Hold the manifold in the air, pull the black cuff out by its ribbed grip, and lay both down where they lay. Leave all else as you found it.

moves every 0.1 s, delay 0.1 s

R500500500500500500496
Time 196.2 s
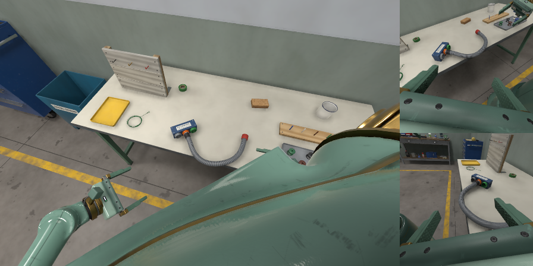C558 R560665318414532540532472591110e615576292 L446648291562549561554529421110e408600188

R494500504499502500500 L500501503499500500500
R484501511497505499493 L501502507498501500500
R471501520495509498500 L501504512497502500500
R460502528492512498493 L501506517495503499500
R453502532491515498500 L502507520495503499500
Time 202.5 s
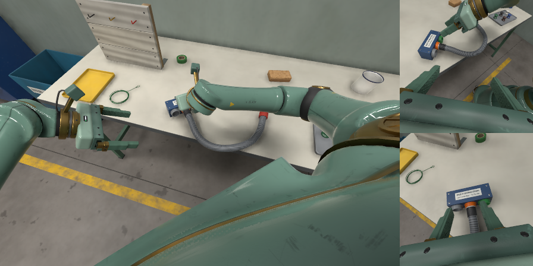C558 R489610361470569566591500541054e577579325 L454595315573561532540500408104e391581232

Re498516508 Le492512506
Re497516508 Le492512507
Re497516509 Le492512507
Re496515510 Le492512507
Re496514510 Le492512508
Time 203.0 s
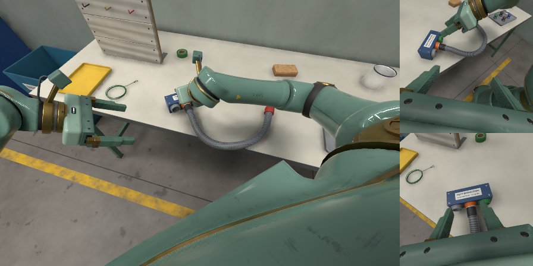C558 R491600358470569566591500541054e578576325 L456585312573561532540500408104e389577232

R500500500e496514510 Le491510508
Re495513511 Le488505507
Re495511510 Le486498506
R500500500e496510509 Le486494504
Re496509507 Le487492503
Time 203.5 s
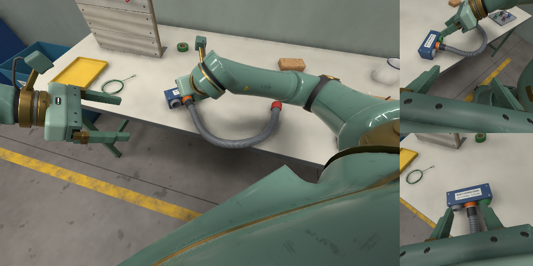C558 R493589354470569566591500541054e578572327 L458574308573561532540500408104e386569232

Re496508507 L501500499e489493502
R500500500e497506507 Le491494502
Re497506506 Le492495501
Re497505505 L500500500e493496501
Le495497501
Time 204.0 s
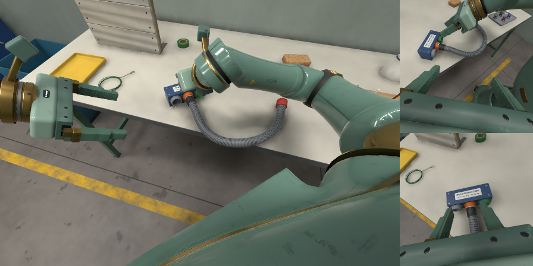C558 R494583352470569566591500541054e577570328 L459568305573561532540500408104e381559231

hold
Re498504503 Le497499500
R500501499
hold
hold
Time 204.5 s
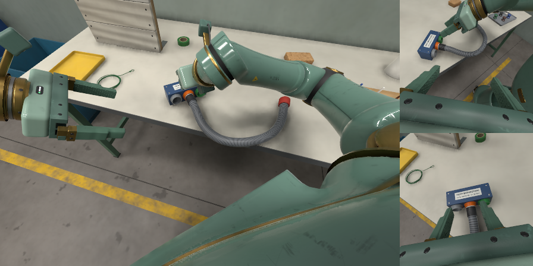C558 R495580350470569566591500541054e577569328 L460565304573561531540500408104e380555231

hold
R501500500 L501505512
L502511527
L504517543500500499500
L505522554
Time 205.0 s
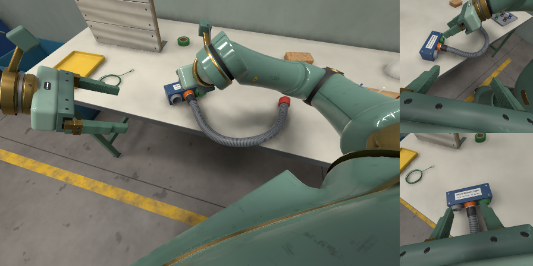C558 R495580350470569566591500541054e577569328 L460568312573560531539500408104e384557238

L506526559
L507528559
L508530557
L509533553
L511533545
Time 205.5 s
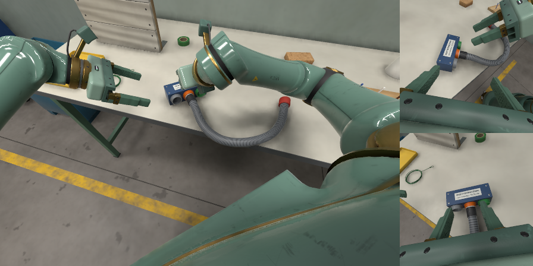C558 R495580350471569566591500541054e577569328 L463581339574560530539499408104e399561256

L512531535
L510526522
L508521512
L505512505
L502504502
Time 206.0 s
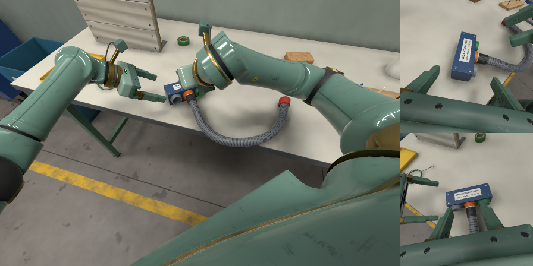C558 R495580350471569566591500541054e577569328 L469596356574560531539499408104e417564267

hold
hold
hold
hold
L508506503501500500493
L517513506501500500483
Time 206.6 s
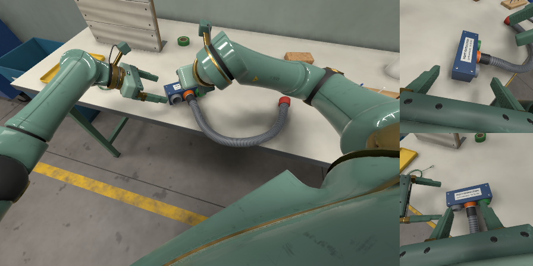C558 R495580350470569566591500541054e577569328 L469597356574560532540500408104e417564267

L523517509
L523517509
L518514507
L512508504500499501497
L506504502
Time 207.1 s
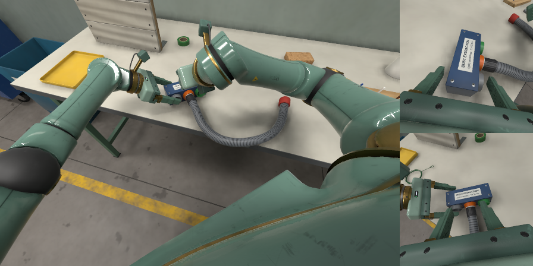C558 R495580350470569566591500541054e577569328 L480605361574560532540500408084e430565272

L502502501500500500500
L501500500
hold
hold
L500500499500500500460
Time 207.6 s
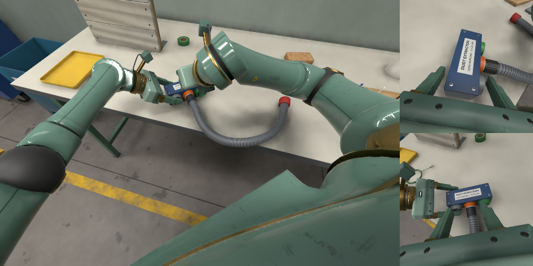C558 R495580350470569566591500541054e577569328 L481606361574560532540500408084e431565272

L500500500500500500460
L500499500500500500460
L500499500500500500490
L500499500500500500490
L500499499500500500490
hold
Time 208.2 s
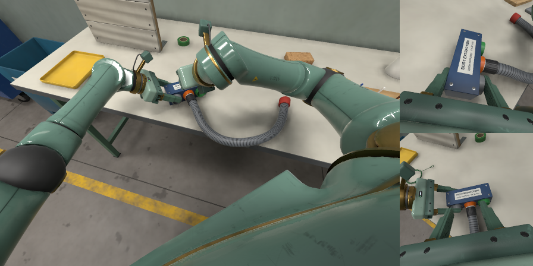C558 R495580350470569566591500541054e577569328 L481606361574560532540500408065e431565272

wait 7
L501498499
hold
hold
hold
L500490499
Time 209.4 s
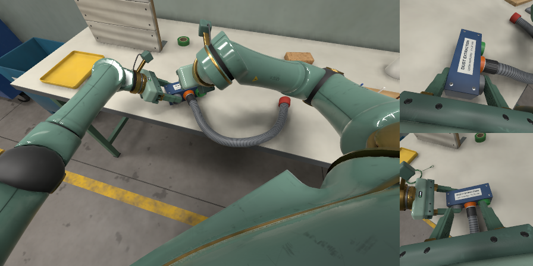C558 R495580350470569566591500541054e577569328 L481606361574560532540500408065e431565272

L500479499
L500470499
L500465499
L500467500
L500474500
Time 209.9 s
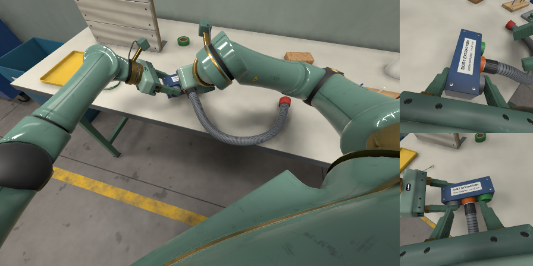C558 R495580350470569566591500541054e577569328 L481595361573560532540500408065e427561272

L500485499
hold
hold
hold
hold
R499508501500500500496e499510496
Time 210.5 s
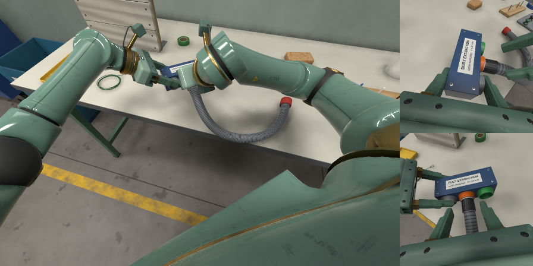C558 R495580350470569566591500541054e577569328 L481588361573560532540500408065e425559273

R499517503500500500490e499521490
R498522507e498527485
R497521510500501500500e497526484
R497516509e495520488
R498509506e496513492
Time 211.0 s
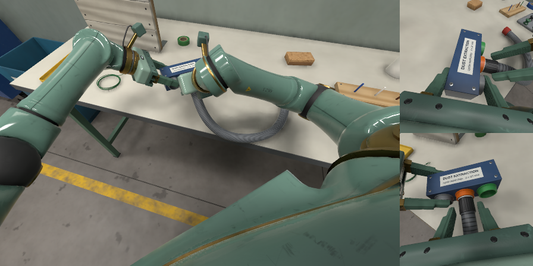C558 R494589354471570565592500540044e576580322 L481588361573560532540500408065e425559273

R499504503e497509494 L500499500500500499500
R499501501501500500500e497506495
Re497504497
hold
hold
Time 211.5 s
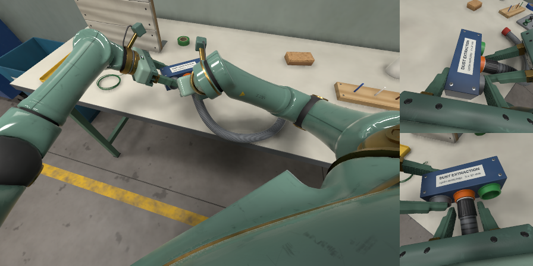C558 R493591355471570566592500540044e575583320 L481588361574560532540500408065e425559273

R501499499500500500460 L500499499
R501499499500500500460
R500499499500500500461
hold
hold
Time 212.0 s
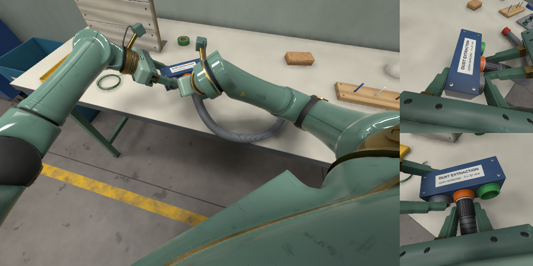C558 R493591355471570566592500540032e575583320 L481588361574560532540500408065e425559272

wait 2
R503499494499502500500
R505499489499503499500e498501500
R505499487498503499500e497502499
R504499486498502499500e497502499
R504499485498502500500
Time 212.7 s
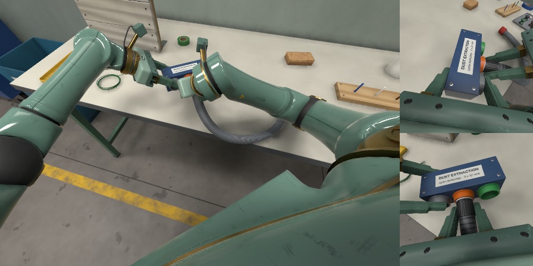C558 R495591353474570566593499537032e574584320 L482588359575559528536499407065e426559273

R504500485498502500500
R504499489499502499500
R503499492499502499500
R504499491500500500500
R504499491501498500500
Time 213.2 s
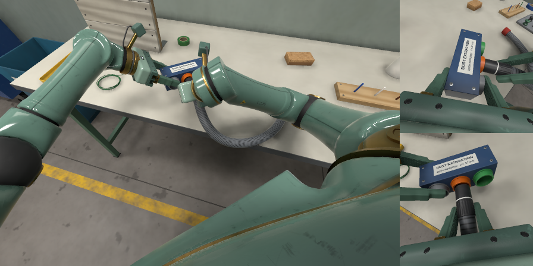C558 R496591348477572566594500533032e573583320 L481588361574560532540500408065e425559273

R503499494
R501500497500499500500
R500500499
hold
hold
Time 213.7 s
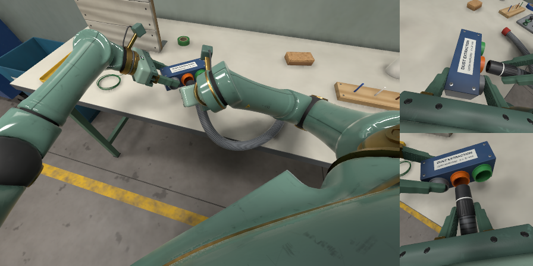C558 R497591345475571566594500535032e575583320 L481588361574560532540500408065e425559273

hold
R503509500 L500507499
R505520501501499500500 L500517499
R506530502501498501500 L500526500
R505534501501497501500e519518473 L500528500
R503532500501498501500e515514477 L500526499
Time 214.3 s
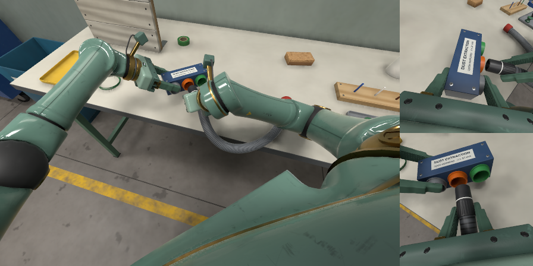C558 R499600346474571565593500537032e581590310 L481596361574559532540500408065e428563272

R501526499501498501500e511510482 L500521499
R500518499 L500514499
R500511499501499500500 L500509499
R500505499
hold
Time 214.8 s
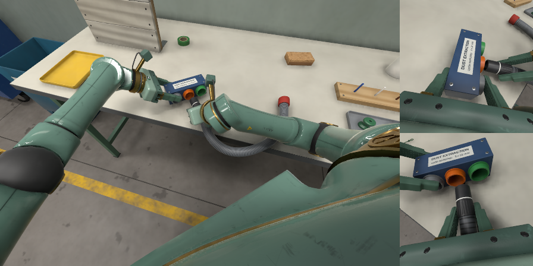C558 R500611346472570566592500540032e584593305 L481605361574559532540500408065e430565272

hold
R500501499500500500520 L500500500500500501521
hold
hold
hold
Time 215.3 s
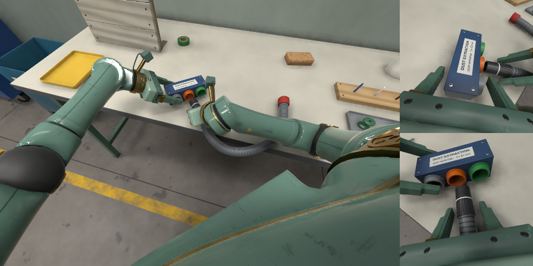C558 R499611346471569566592500540052e584594304 L481605361573560532540500408086e431565272

R501496499499500500503 L497496498
R502486498 L491490496
R503473498500500500504 L485481493500500499507
R505464497 L481472491
R507459499500500499505 L481466491500500500511e472488493
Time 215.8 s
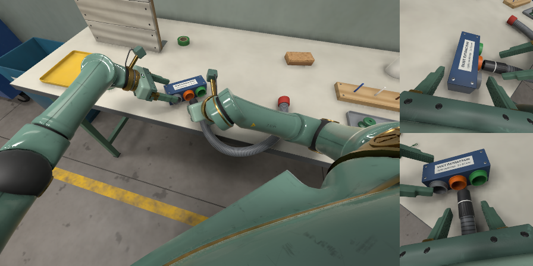C558 R500604345471570566592500540059e584592307 L476600359574560532540500408086e426565270

R508457502 L484463493e475484495
R509460504 L488465494500500500514e482484497
R508467504e498485514 L491470496e488487498
R506478503e496493507 L495478497
R502490501
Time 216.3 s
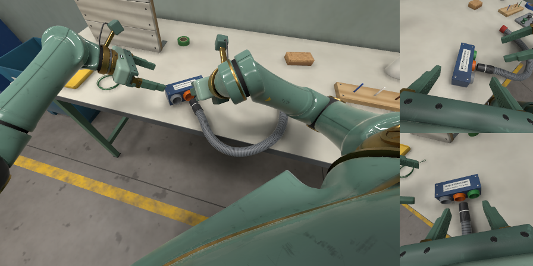C558 R505584347471570566592500540064e583581318 L469582356573560532540500409100e413558268

R500497501500500500503
hold
hold
hold
hold
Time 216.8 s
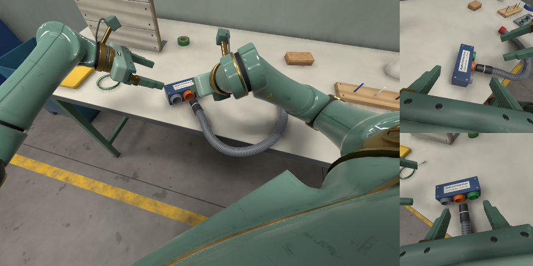C558 R505583347471570566592500540067e582581318 L469582356573560532540500408100e413557268

hold
hold
hold
hold
hold
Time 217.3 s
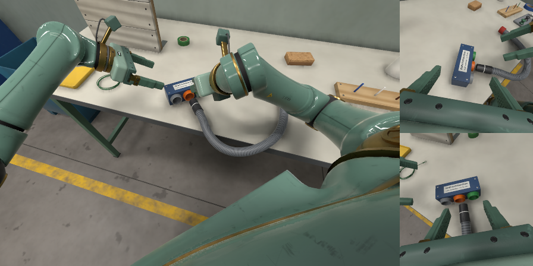C558 R505583347471570566592500540067e582581318 L469582356573560532540500408100e414557268

done
